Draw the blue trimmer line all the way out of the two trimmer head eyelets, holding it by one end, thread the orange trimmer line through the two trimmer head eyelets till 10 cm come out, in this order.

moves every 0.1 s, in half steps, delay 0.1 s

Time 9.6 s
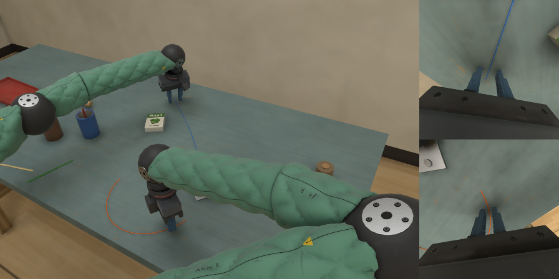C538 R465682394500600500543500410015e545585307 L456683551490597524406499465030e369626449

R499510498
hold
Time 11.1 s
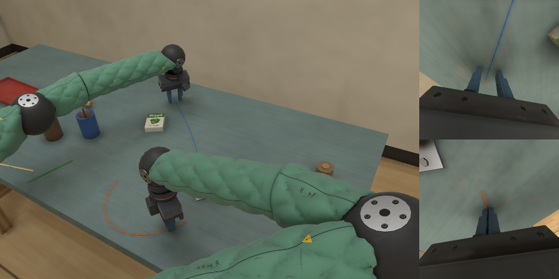C538 R465684394500600500543500410002e545585308 L456683551491597524406499465030e369626449

hold
R497492499501508497500 L492484488500504500500
R497484499501520497500 L491468482500510500500
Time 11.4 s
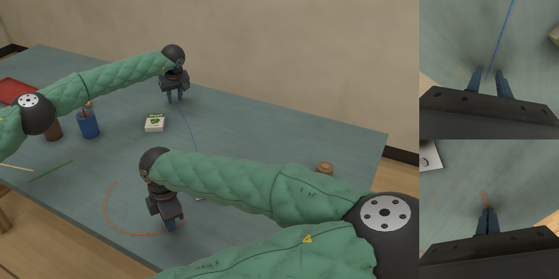C538 R465684394500600500543500410002e545585308 L456683551491597524406499465030e369626449

R497474499500528500500 L486442476497518499500
R497468499500534500500 L485422465496526500500
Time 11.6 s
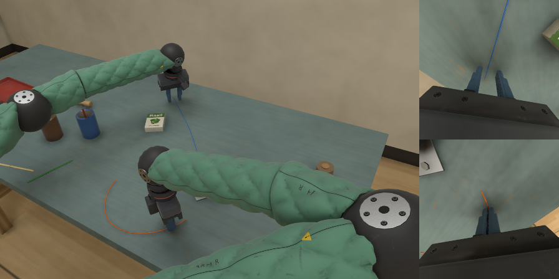C538 R465682394501600500534500406002e545583307 L455679549491597524405499470030e361620452

R500466500500536500500e498494496 L483418457494532501500
R500466500500538500500e497494499 L481424451493534504500
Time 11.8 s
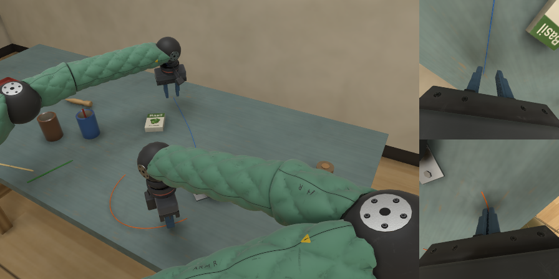C538 R465678394501600500521500402002e544582305 L453670545494597523402498480030e354613454

R499470503500536500500e496490500 L479442448493534504500
R498472501500536500500 L478460442492536502500e455472508
